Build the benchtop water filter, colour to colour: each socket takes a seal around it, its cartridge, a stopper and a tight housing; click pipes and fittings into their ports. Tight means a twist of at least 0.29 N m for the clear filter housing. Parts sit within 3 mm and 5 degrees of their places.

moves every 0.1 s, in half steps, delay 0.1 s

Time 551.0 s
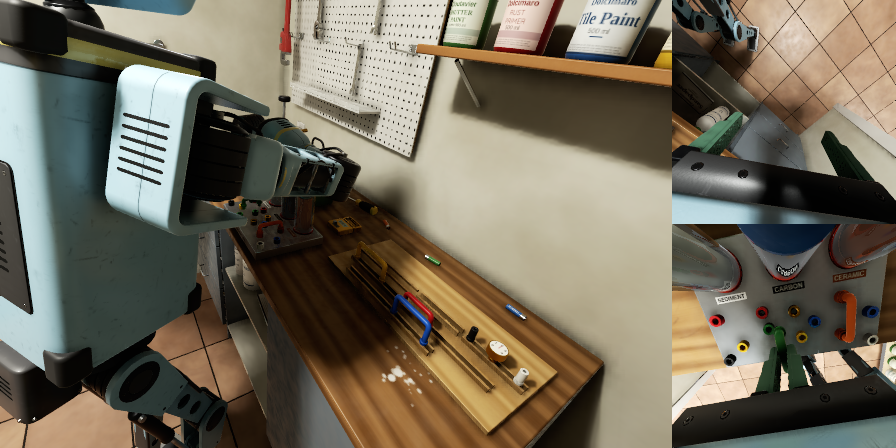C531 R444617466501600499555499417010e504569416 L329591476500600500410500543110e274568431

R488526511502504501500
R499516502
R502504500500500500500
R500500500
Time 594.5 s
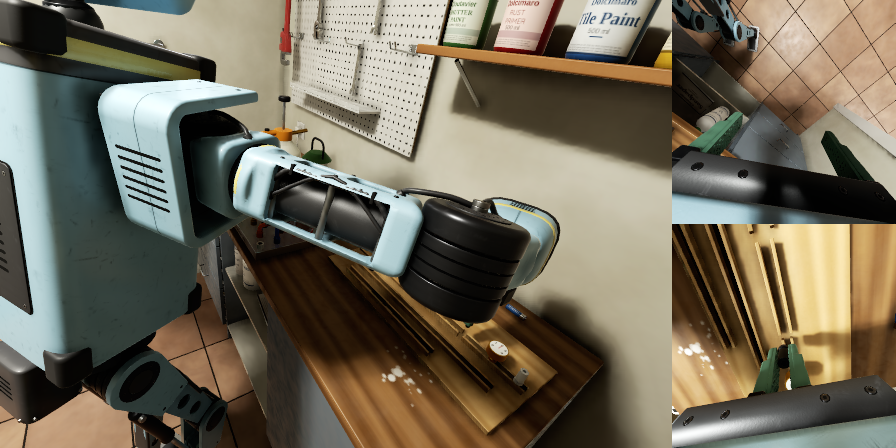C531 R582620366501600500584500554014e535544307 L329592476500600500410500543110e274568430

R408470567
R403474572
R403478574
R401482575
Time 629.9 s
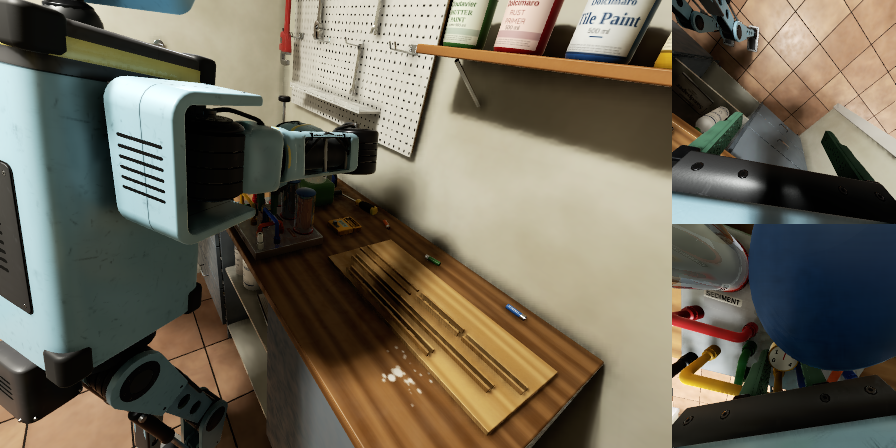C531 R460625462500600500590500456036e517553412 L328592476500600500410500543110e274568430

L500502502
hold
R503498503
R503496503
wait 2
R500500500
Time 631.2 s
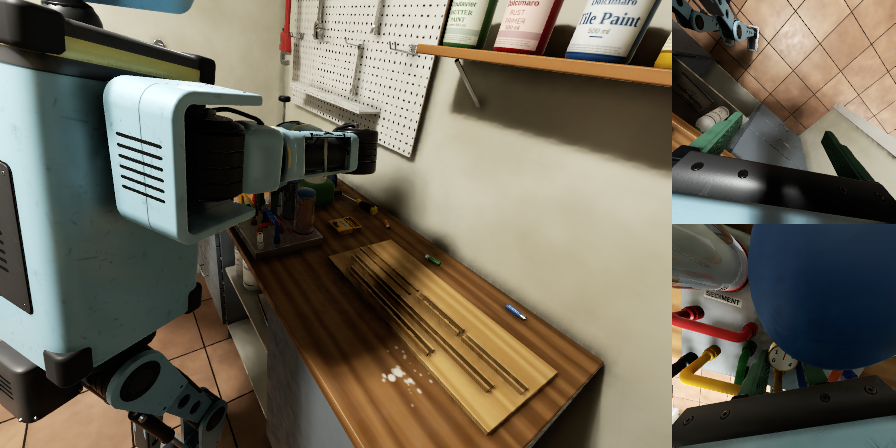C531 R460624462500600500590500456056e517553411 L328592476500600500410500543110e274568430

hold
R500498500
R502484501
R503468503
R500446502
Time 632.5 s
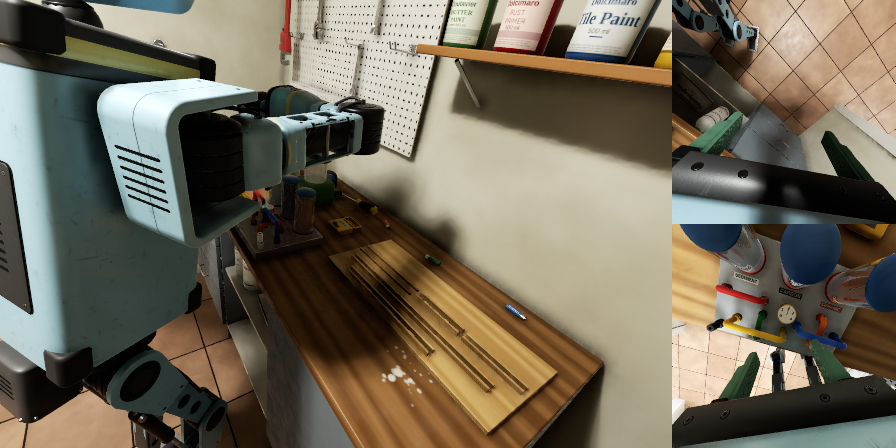C531 R448595452500600500589500455070e516538413 L328592476500600500410500543110e274568430

R443450448e477464514
R458464463e480470511
R474478478
R489490490
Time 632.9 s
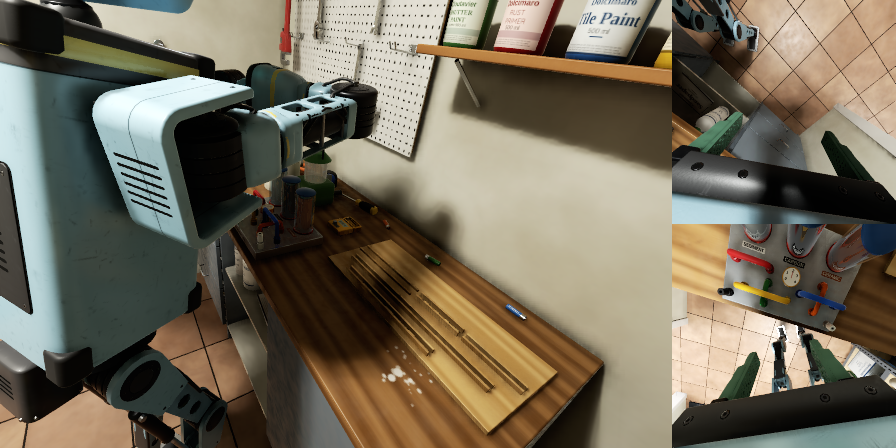C531 R439587444500600500589500455070e511532416 L328592476500600500410500543110e274568430

hold
hold
hold
hold
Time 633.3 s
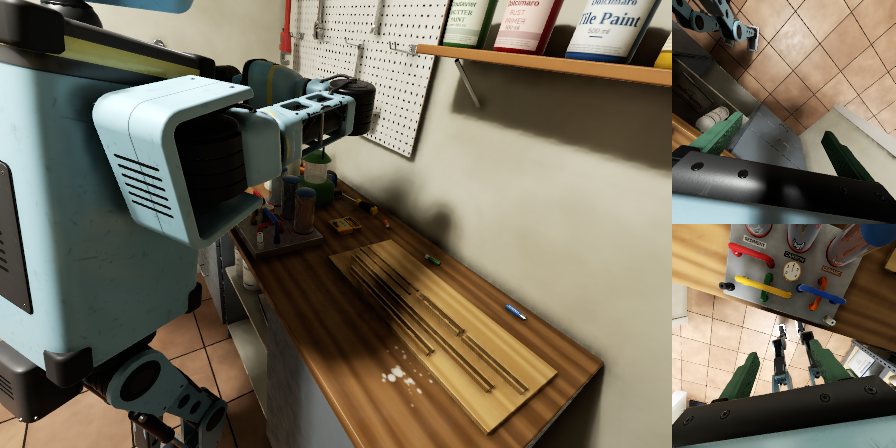C531 R439586443500600500589500455070e511531416 L329592476500600500410500543110e274568430

hold
R500500500
hold
hold
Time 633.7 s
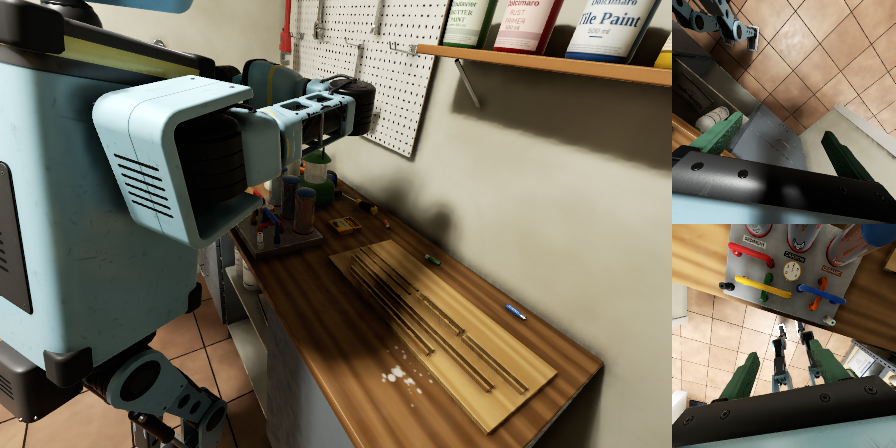C531 R439586443500600500589500455070e511531416 L328592476500600500410500543110e274568430

hold
hold
hold
hold
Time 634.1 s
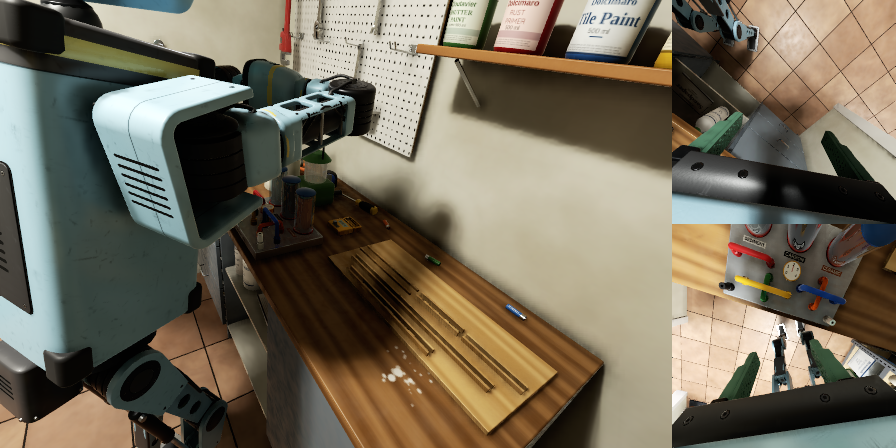C531 R439586443500600500589500455070e511531416 L328592476500600500410500543110e274568430

done
